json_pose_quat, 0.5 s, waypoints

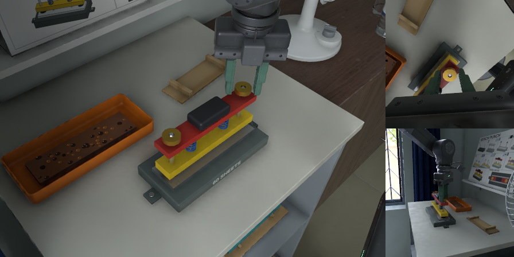R 463 -19 130, 0 0 -100, -86 -51 0, 38. Camera 273 478 576, 34 -59 -73, -85 -53 3
{"arm": {"position": [0.463, -0.019, 0.130], "rotation": [0.000, -0.870, 0.493, 0.001], "gripper": 0.038}}

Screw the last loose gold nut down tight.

{"arm": {"rotation": [-0.001, -0.965, 0.262, 0.002], "gripper": 0.000}}
